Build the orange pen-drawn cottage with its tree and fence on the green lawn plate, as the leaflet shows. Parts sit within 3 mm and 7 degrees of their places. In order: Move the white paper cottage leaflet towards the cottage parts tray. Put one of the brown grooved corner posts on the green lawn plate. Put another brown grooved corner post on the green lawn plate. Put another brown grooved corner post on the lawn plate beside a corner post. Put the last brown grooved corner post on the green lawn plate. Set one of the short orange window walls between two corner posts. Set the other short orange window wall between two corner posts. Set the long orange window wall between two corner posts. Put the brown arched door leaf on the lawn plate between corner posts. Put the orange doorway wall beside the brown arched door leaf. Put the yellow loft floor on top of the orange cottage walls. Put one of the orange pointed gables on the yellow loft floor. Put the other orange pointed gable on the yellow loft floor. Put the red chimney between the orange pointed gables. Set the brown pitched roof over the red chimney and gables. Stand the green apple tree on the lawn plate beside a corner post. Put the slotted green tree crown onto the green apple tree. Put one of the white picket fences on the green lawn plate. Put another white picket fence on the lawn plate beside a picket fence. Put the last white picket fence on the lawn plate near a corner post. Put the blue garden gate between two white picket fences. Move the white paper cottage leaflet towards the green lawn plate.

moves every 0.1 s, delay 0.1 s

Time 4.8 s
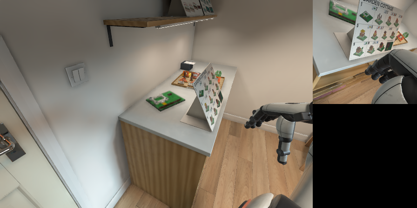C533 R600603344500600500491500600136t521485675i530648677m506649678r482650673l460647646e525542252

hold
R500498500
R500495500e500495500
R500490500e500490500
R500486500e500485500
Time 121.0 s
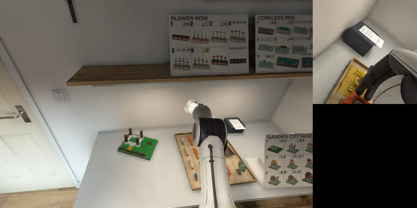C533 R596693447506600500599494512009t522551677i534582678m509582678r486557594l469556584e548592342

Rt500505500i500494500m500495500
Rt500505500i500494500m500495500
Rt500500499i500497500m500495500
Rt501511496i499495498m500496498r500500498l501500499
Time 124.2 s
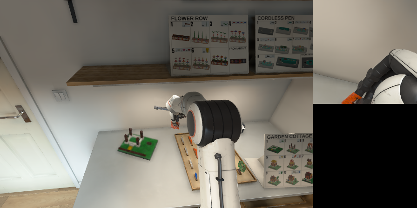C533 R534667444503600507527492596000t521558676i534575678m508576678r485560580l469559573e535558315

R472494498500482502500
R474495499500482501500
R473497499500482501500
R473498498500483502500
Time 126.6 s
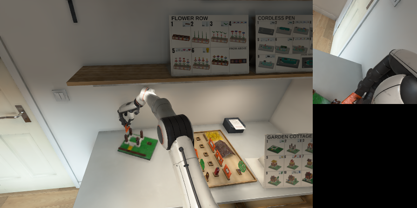C533 R452668441493600503405493531000t521558676i534575678m508576678r485560580l469559573e518586336

hold
hold
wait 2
R502499499
hold
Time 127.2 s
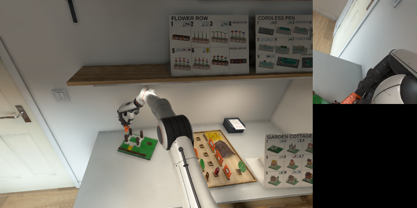C533 R451669441493600502405492531000t521557676i533575678m510576678r486561579l469559572e518586336

R502498500
hold
hold
R502502498500501500500
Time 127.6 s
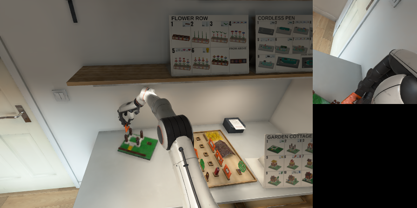C533 R452668441493600502405492531000t521557676i533575678m510576678r486561579l469559572e518586337

R502505497
R502506498500501500500
R501506499
R501503499
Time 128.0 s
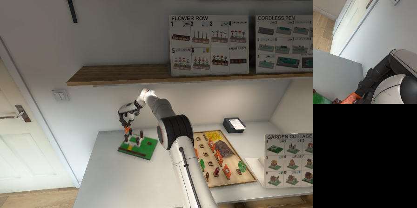C533 R452671441493600502406493532000t521557676i533575678m510576678r486561579l469559572e518586336

hold
hold
hold
R501500499
R501501499499501500500
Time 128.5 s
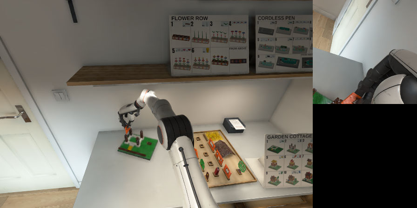C533 R452672441493600502406493532000t521557676i533575678m510576678r486561579l469559572e518586336

R501501499
R500500500
R500500500
R500500500
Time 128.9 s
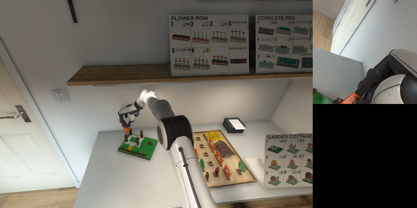C533 R452673441493600501406493533000t521557676i533575678m510576678r486561579l469559572e518587337

R500500500
R500500500
R501501500
R501501500
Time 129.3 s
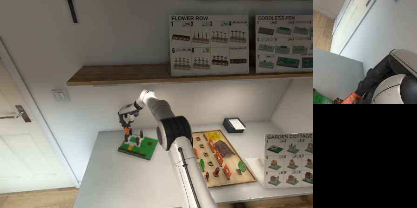C533 R452673441493600501406493533000t521557676i533575678m510576678r486561579l469559572e518588337

R501502499
R502503498
R502504498
R502504499
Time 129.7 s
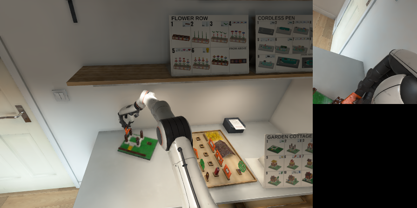C533 R452675441493600501406493533000t521557676i533575678m510576678r486561579l469559572e518588338

R501505499
R501504499
R501504499
R501504499
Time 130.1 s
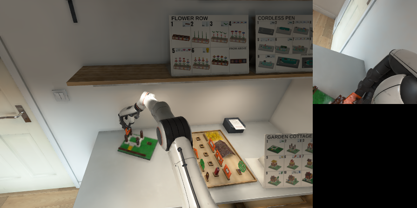C533 R452677441493600501406493533000t521557676i533575678m510576678r486561579l469559572e518589338

R501504499
R501503499
R501504499
R501504499
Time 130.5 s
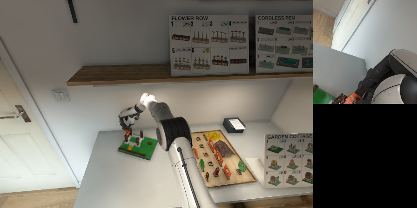C533 R452679441493600501406493533000t521557676i533575678m510576678r486561579l469559572e517590338

R501504499
R501504499
R501504499
R501504499
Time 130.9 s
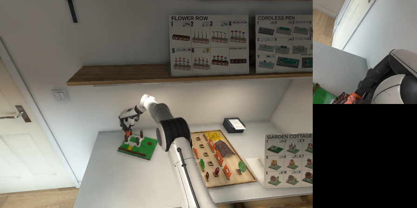C533 R452682441493600501406493533000t521557676i533575678m510576678r486561579l469559572e517591339

R501504499
R501504499
R501504499
R501504499
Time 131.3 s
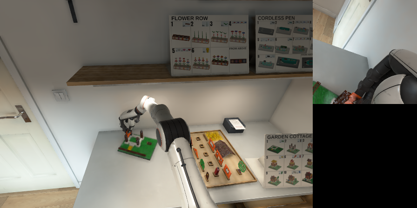C533 R452684441493600501406493533000t521557676i533575678m510576678r486561579l469559572e517592339

R501504499
R501503499
R501503499
R501504499
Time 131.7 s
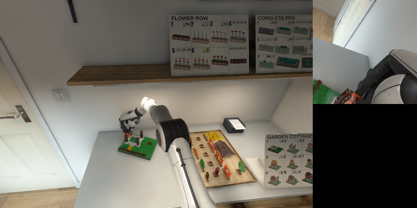C533 R452687441493600501406493533000t521557676i533575678m510576678r486561579l469559572e517593340

R501504499
R501504499
hold
R501499499
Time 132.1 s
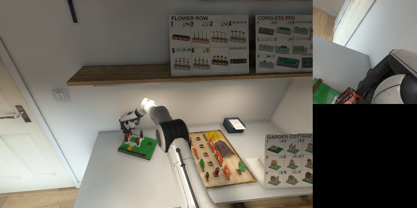C533 R452688441493600502406493533000t521557676i533575678m510576677r486561579l469559572e517593340

hold
R501499499
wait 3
Rt504525490i497487494
Rt502511496i499494498m499494497
Rt500499500i500501500m500501500
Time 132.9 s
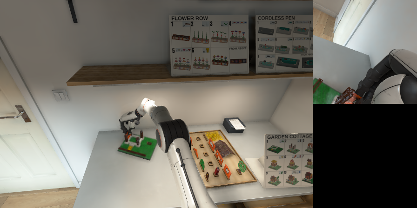C533 R452688441493600501406493533000t522557676i534575678m510576678r486561579l469559572e517593340

hold
Rt500499500i500502500m500502500
Rt500498500i500502500m500502500
Rt500497500i500503500m500504500
Rt500493500i500506500m500506500r500500504l501497504
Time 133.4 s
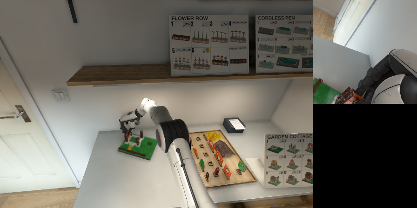C533 R452688441493600501406493533003t521554677i534578678m510579678r486561579l469559572e517593340

Rt500495500r500498505l501496505
Rr500497510l500499506
Rr500499506l500499504
R501495499r500500505
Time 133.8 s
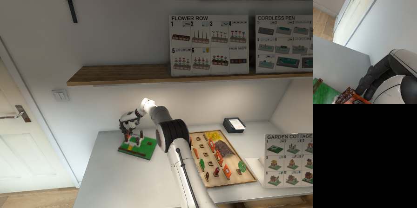C533 R452688441493600501406493533014t521549677i534584678m510584678r486558586l469556578e517593340

R501491499r500500503l501500502
R502484499r500499504l501500502
R503478498r500500503l501500502
R511479495500503500500r500499502l501500502
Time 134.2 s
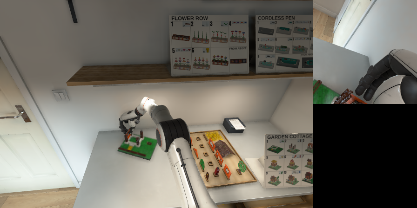C533 R452684441493600502406493533014t521549677i534584678m510585678r486557592l469556581e518590338

R520485490499507500500l500500503
R531491486498511500500l500500502
R539495483497514500500
R544498481496517499500
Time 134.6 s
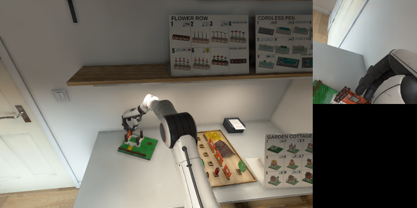C533 R460678438493600501410493542014t521549677i534584678m510585678r486557594l469556584e521580334

R542498481495517498500
R540499482495517498500
R539499483495518498500
R537499484495518497500
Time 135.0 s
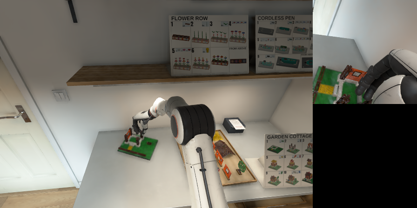C533 R478678430493600497424497565014t521549677i534584678m510585678r486557594l469556584e528567324

R536499485495518496500
R535499485495517496500
R534499485495517496500
R533499486495518495500
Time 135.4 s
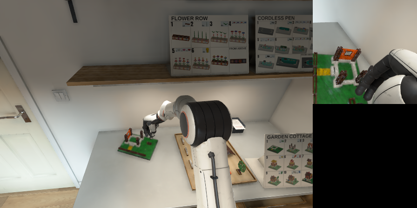C533 R494678423495600491445504583014t521549677i534584678m510585678r486557594l469556584e532559316

R533499486495518495500
R531499486496517495500
R532499486497518494500
R531499487498518494500
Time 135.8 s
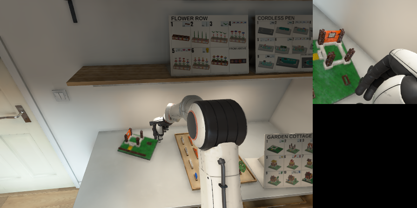C533 R510678415497599485473513595014t521549677i534584678m510585678r486557594l469556584e535553308

R531499487498517494500
R531499487498517494500
R532499487498518494500
R532499486499518494500
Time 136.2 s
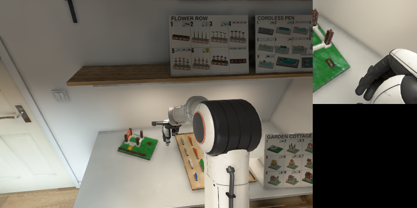C533 R522678410499599484498516599014t521549677i534584678m510585678r486557594l469556584e536550303

R532499486500518493500
R531499486500518494500
R531499487501518494500
R532499486502518494500
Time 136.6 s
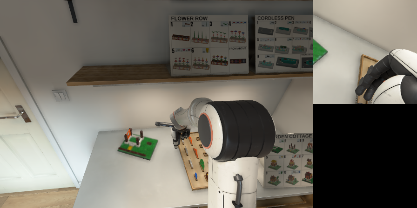C533 R537678403501599483530516594014t521549677i534584678m510585678r486557594l469556584e537548298

R532499486502518494500
R532499486502518495500
R533499486503518495500
R533499485503518495500
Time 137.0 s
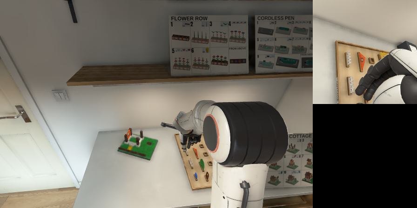C533 R551678397503599486555510583014t521549677i534584678m510585678r486557594l469556584e538546294

R534499485504518495500
R534499485504518496500
R536499484504519496500
R536499484504518497500
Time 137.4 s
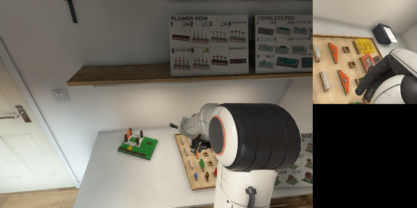C533 R566678391504600491576502565014t521549677i534584678m510585678r486557594l469556584e540545292

R537499483504518497500
R538499483504519497500
R540499483504519498500
R543500482504518498500
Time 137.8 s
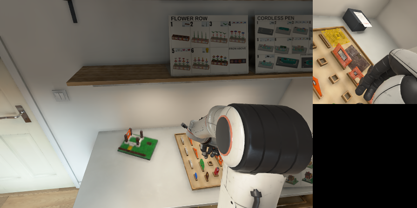C533 R580678384505600496589497545014t521549677i534584678m510585678r486557594l469556584e542545291

R544499481504518498500
R539499483503515498500
R534499485502512498500
R524499490500508499500
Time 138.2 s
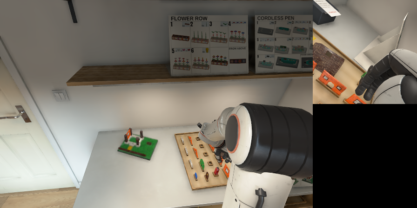C533 R599678376505600501598495518014t521549677i534584678m510585678r486557594l469556584e547545291

R515499494500505499500
R508499497
hold
hold
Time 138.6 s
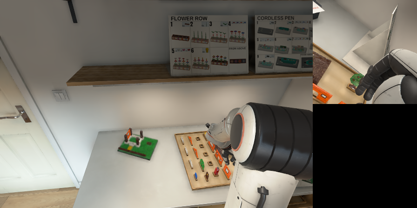C533 R605678374506600501599494512014t521549677i534584678m510585678r486557594l469556584e548546291

hold
hold
hold
R499500500
hold
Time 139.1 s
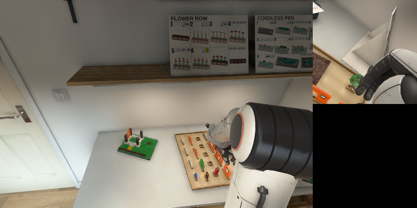C533 R605678374506600501599494512014t521549677i534584678m510585678r486557594l469556584e548546291

hold
R500503499
R500508499
R500516499500501500500
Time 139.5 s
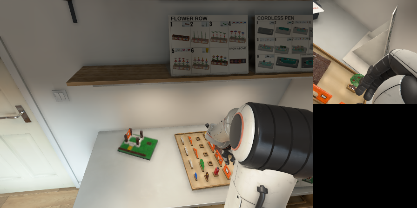C533 R605679374506600501599494512014t521549677i534584678m510585678r486557594l469556584e548546292

R500522499
R500525499
R500524499
R500517500
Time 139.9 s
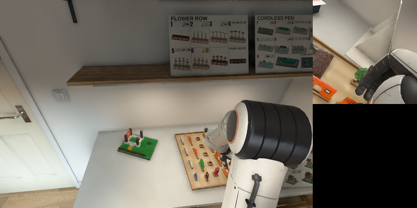C533 R605689374506600500599494511014t521549677i534584678m510585678r486557594l469556584e550550300

R500510499
R499504499
hold
hold
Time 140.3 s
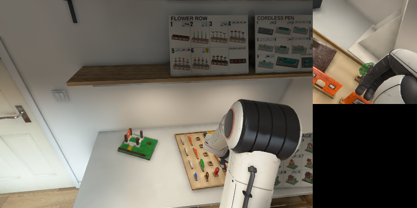C533 R605694374506600501599494511014t521549677i534584678m510585678r486557594l469556584e551551302

hold
Rt500505500i500494500m499495500
hold
Rt500505500i500494500m500495500
Rt500504500i500494500m500495500
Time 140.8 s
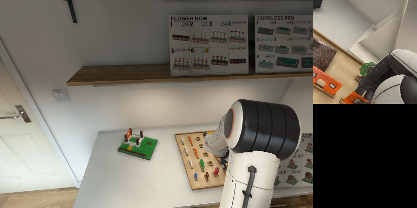C533 R605694374506600501599494511005t521553677i534579678m509580678r486557594l469556584e551551302

Rt500504500m500495500
Rt500502500i500497499m500495500
Rt501510496i498494497m500496497r500501498l501500499
Rt502521492i497489496m499492495r500500496l501501496
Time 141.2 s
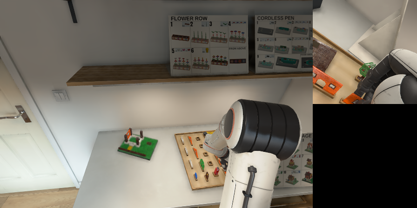C533 R605693374506600501599494511000t521555677i534575678m509576678r486557593l470556584e551551302

Rt503530487i496485494m499489493r500500496
Rr500500496l501501496
Ri496485494m499488494r500500496l501501497
Rt503528489r500500496l501501497
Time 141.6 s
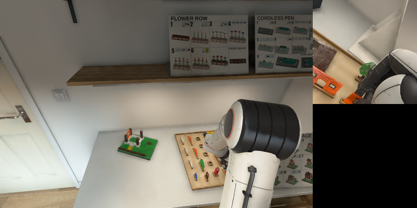C533 R605694374506600501599494511000t521557676i534574678m509576677r486557589l470557579e551551302

R500497499r500501496l500501497
R500493499r500501496l500501497
R500487499500498500500
R499480500500496500500r499501496l500501497
